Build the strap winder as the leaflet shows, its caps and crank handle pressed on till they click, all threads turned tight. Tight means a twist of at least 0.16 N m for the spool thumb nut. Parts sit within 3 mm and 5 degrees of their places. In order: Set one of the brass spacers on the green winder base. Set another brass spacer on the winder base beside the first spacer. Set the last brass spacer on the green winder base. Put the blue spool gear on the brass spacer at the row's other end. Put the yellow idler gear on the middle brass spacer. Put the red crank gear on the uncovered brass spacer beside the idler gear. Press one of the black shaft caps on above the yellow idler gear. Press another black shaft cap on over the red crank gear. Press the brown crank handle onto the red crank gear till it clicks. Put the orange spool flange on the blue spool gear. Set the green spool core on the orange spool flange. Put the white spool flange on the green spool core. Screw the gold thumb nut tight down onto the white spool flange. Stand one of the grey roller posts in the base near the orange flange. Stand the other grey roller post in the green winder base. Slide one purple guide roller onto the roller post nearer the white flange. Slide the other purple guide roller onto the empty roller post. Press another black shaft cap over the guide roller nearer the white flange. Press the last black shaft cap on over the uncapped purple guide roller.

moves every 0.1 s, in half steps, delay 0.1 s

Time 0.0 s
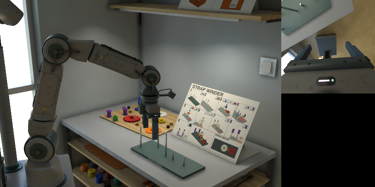C517 R509640571500600500527500404110e426552561

hold
B500500502
B500500508
B500500518
B500500528
R499500502 B500500537
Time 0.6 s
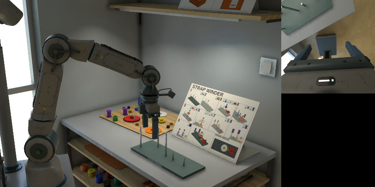C517 R509640573500600500529500404110e426552561

B500500544
B500500552
B500500558
R499500502 B500500564
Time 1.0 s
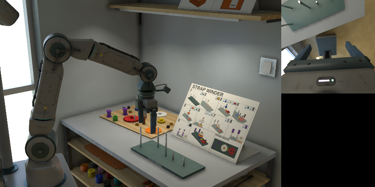C517 R506640588500600500541500409110e425552566

B500500570
B500500575
B500500580
B500500583
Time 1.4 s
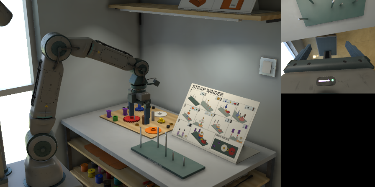C517 R497640610500600500558500418110e422552572

B500500585
B500500586
B500500586
B500500586
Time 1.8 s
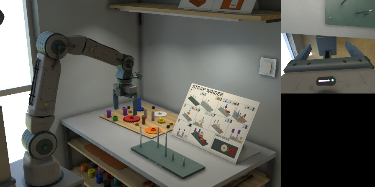C517 R480640634500600500576500435110e417552580

B500500584
B500500581
B500500578
B500500573
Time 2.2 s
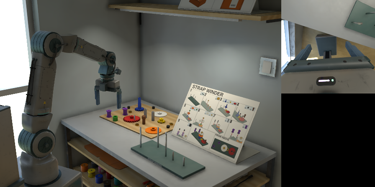C517 R458640654500600500589500455110e410552586

B500500568
B500500561
B500500555
B500500548
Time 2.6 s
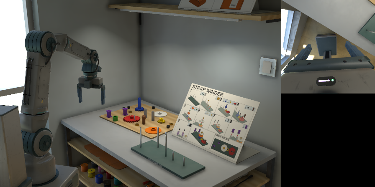C517 R437640666500600500597500474110e403552589

B500500540
B500500531
R503500499 B500500522
B500500513
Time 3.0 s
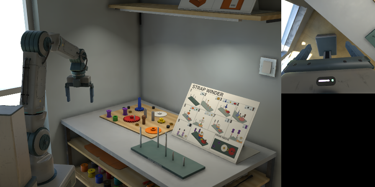C517 R423640670500600500599500486110e399552590

R503500499
B503500494
B507500482
R501500503 B512500469
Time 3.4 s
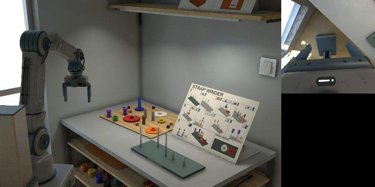C517 R421640671500600500599500488110e398552591

R504500502 B517499457
B522499447
B525499439
B528498433
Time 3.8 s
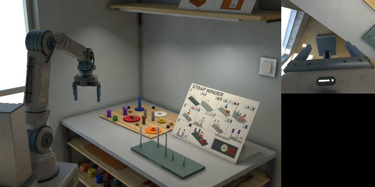C517 R435640673500600500597500477110e404552596

B530498426
B532498422
B534497420
R501500498 B534497418
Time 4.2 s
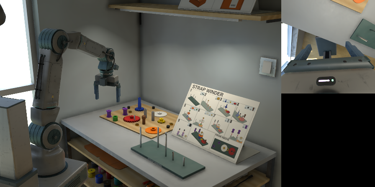C517 R458640674500600500592500460110e415552605

B533497419
B532497424
B530498429
B528498436
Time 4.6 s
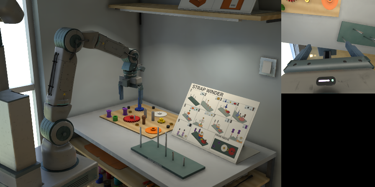C517 R491640667500600500578500437110e429552611

B524498443
B520499451
B516499462
R497498501 B512499473
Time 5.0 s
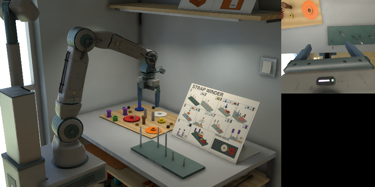C517 R511640658500600500566500425110e440552614

B507499483
R499500502
R497500501
hold
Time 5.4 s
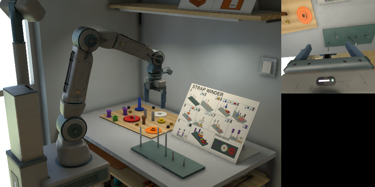C517 R517640655500600500561500421110e444552614

hold
hold
R494502519500500500460 B500500500
R486510542499500502460
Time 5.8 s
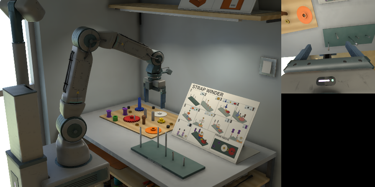C517 R517640655500600500562500421110e444552614

R473532571491506511460
R465554589484512521464
R461570603482512525500
R459576607482512525500
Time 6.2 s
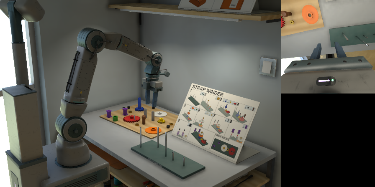C517 R512646668492600494558500419034e451555622

R456578608485512524500
R456578609485512524500
R456576608484512526500
R457576606485512528500
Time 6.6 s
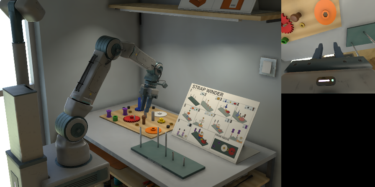C517 R503662691474595484551500414034e466568641

R462574595489512524500
R469568580492508518500
R477554557496504509500
R487544538
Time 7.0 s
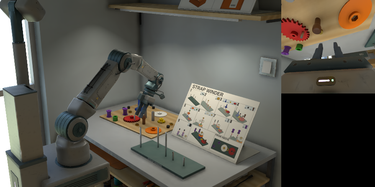C517 R496676710458588479545500410034e476587659

R494524517
hold
hold
hold
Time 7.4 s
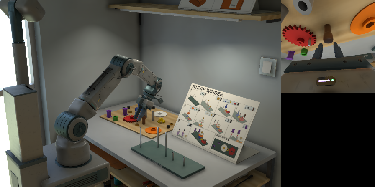C517 R493684717455586478544500410034e477593664

hold
R501514498
R499530497
R499536497
R499532497
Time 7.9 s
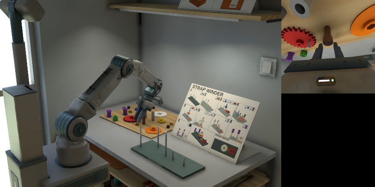C517 R493687716455587478544500410034e478594664

R501520498
hold
R500500500
R498498499500500500495
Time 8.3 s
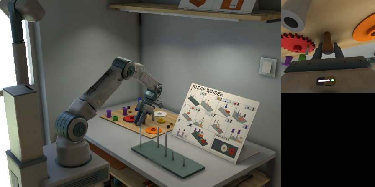C517 R494691716455587478544500410034e479596665

hold
R500500500500500500495
hold
R500500500500500500495
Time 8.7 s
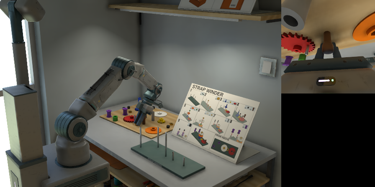C517 R493691716455587478544500410024e479595665

hold
R500500500500500500495
hold
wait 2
R502480495
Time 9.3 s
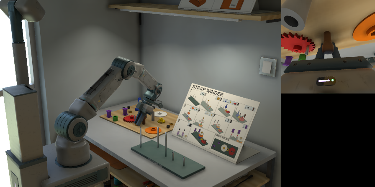C517 R493691716455587478544500410021e479596665

R506458483
R516440455
R529436425
R538438401500502500500
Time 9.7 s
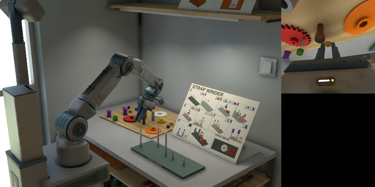C517 R495682710455587478544500410021e478590661

R541446389500504500500
R541452384
R543456383499502502500
R544458382497502501500
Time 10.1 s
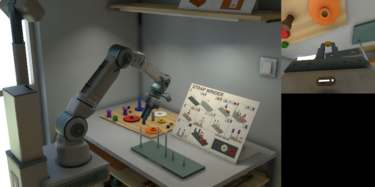C517 R504671686455587480542501409021e476577646

R545460380
R544460382500502500500
R544460382500504500500
R544460382
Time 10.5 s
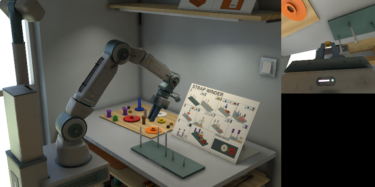C517 R513663661454587481540501408021e475570633

R544462382
R543466383498502499500
R542472387498504499500
R537484396
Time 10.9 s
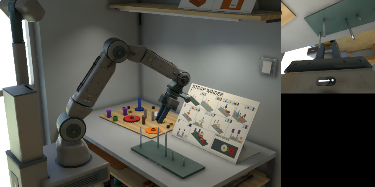C517 R521655636454587481538500408021e473566622

R534496410
R524514436
R514524463500500500500
R506520483
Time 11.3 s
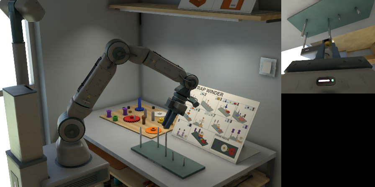C517 R527655620454587481537500407021e476566616

hold
hold
hold
R499502502501500498500
R497506503502500495500
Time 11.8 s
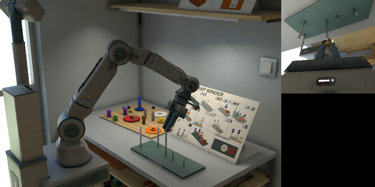C517 R528657618454587481537500407021e477567616

R497514501
R500520500
R500526500
R500524500
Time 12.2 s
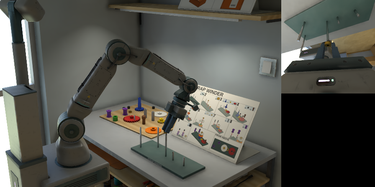C517 R527660618456588482538500407021e477566616

R500514500
hold
hold
hold
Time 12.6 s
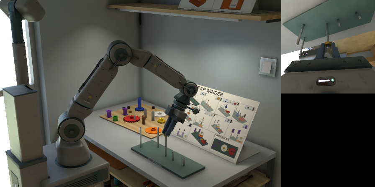C517 R527663618456588482537500407020e478567616

R500520500
R500542500
R500562500
R500572500
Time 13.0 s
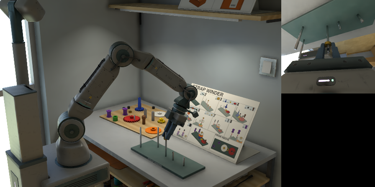C517 R527668618456588482537500407020e480569616

R500578500
R502576501e535528500
R500564500
R500548500
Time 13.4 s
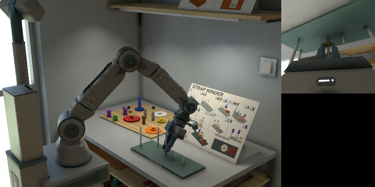C517 R528685618456588482537500407020e487575618

R500526500
hold
hold
R500500500500500500511
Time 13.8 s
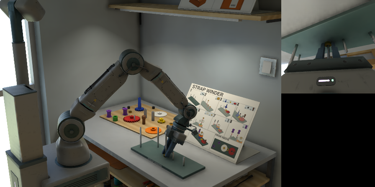C517 R527690618456588482537500407020e490577618

hold
hold
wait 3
R500478500
R500456500
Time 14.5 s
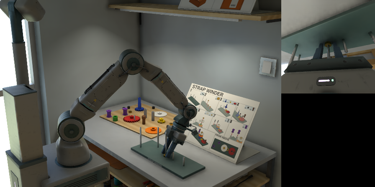C517 R527690618456588482538500407031e490577618

R500440500
R500436500
R500434500
R498432499
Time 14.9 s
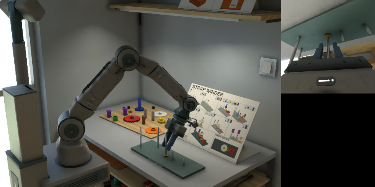C517 R528679618456588482537500407031e485573617

R498432499
R500432500
R498432505
R496434518500500500503
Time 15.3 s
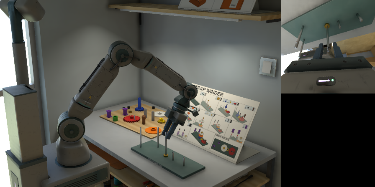C517 R527665618456588482538500407031e479567615

R489452554502500496500
R482478595504500491500
R477504621507498485500
R477520630509496480500
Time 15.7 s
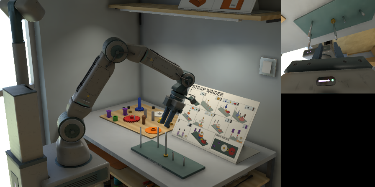C517 R526655629459590483538500407034e473564618

R480530629509496480500
R482532630508498482500
R488536630508498482500
R492536632511498481500
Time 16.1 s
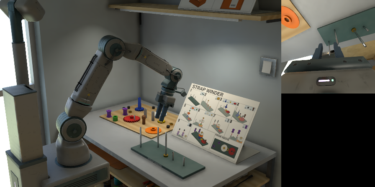C517 R522660656472595488540500408034e469564626

R500534632512496479500
R509534631512496479500
R521534630510498483500
R535534627507498485500
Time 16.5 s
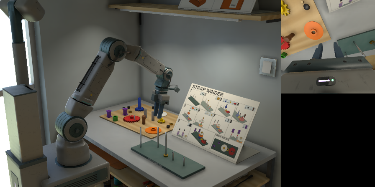C517 R521666681485599493542500409034e470568637

R557532617506498487500
R574532605507498490500
R582540582507498490500
R575548562505500489500
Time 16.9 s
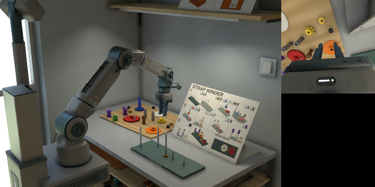C517 R532674709495600498543500410034e478582652

R550550535503500493500
R525546513
R511528500
hold
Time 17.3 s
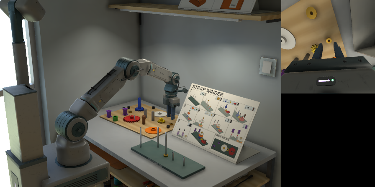C517 R543684718500600500544500410034e484595659

R502500496
hold
R501500498
R500502500
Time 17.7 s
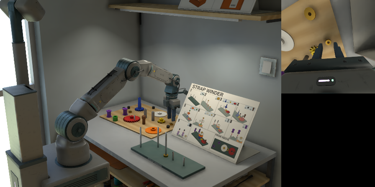C517 R543685718500600500544500410034e485596659

R500514500
R501528498
R503536497
R502532496
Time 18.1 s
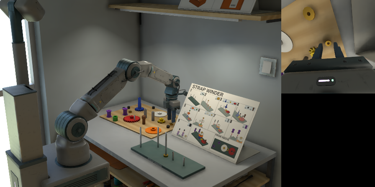C517 R543688718500600500544500410034e485597659

R501518498
R500506500
hold
R500500500500500500495
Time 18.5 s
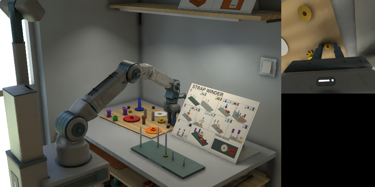C517 R543693717500600500544500410034e486599660

hold
R500500500500500500495
hold
R500498500500500500495
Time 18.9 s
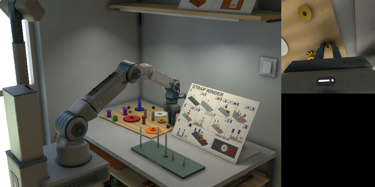C517 R543693717500600500544500410024e486599660

hold
R500500500500500500495
hold
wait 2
R499478497
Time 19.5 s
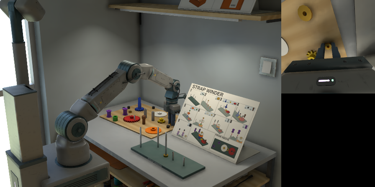C517 R543693717500600500544500410020e486599660

R492456494
R468440479500504500500
R437438463500508500500
R412446448500510500500
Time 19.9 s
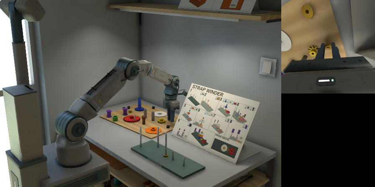C517 R541685716500600500543500410020e483593658

R398460435500512500500e436406443
R404466420499514502500e435414434
R422462406499514502500
R447456393499514502500
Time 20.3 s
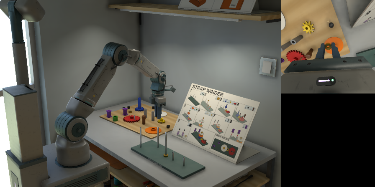C517 R521676703501600500535500406020e470573646

R471454384499514502500
R495452378499520502500
R509452377499526502500
R521452378499528502500
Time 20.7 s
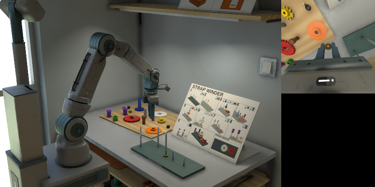C517 R514668683500600501526500403020e457560630

R530452380498528499500
R536452380498526499500
R537454383499524502500
R543454383499522502500
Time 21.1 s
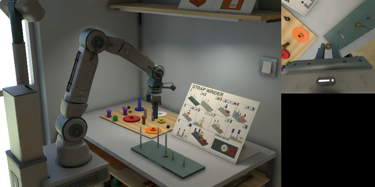C517 R519656654500600500504500400020e450555619

R547458385498522499500
R547472385498526499500
R548492388500530500500
R542524405500524500500
